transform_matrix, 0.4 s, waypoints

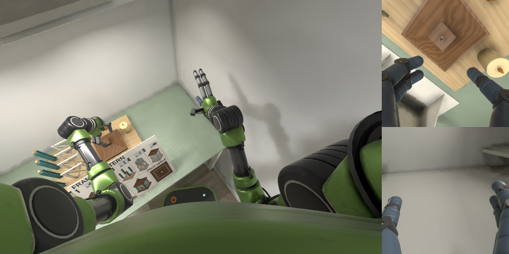R 529 -101 445, 96 25 -8, 7 2 100, 126, tips 0 -75 146, 12 74 147, -12 74 147. L 488 402 165, -6 1 -100, 91 -41 -6, 64, tips 0 41 145, 12 -40 147, -12 -40 147. Base. Head -8 64. Camera 94 -8 977, 43 -6 -90, -14 -99 0
right matrix: -0.254 0.073 0.964 0.529 0.967 0.019 0.253 -0.101 0.000 0.997 -0.075 0.445; gripper: 0.126; thumb: 0.000 -0.075 0.146; index: 0.012 0.074 0.147; middle: -0.012 0.074 0.147
left matrix: 0.412 0.909 -0.058 0.488 0.911 -0.413 0.011 0.402 -0.014 -0.057 -0.998 0.165; gripper: 0.064; thumb: 0.000 0.041 0.145; index: 0.012 -0.040 0.147; middle: -0.012 -0.040 0.147
base: 0.000 0.000 0.000
head: -0.138 1.118

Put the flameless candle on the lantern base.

right matrix: -0.255 0.072 0.964 0.529 0.967 0.019 0.254 -0.101 0.000 0.997 -0.075 0.445
left matrix: 0.318 0.948 -0.007 0.584 0.948 -0.318 0.000 0.340 -0.002 -0.007 -1.000 0.142; gripper: 0.063; index: 0.012 -0.041 0.147; middle: -0.012 -0.041 0.147
head: -0.139 1.115
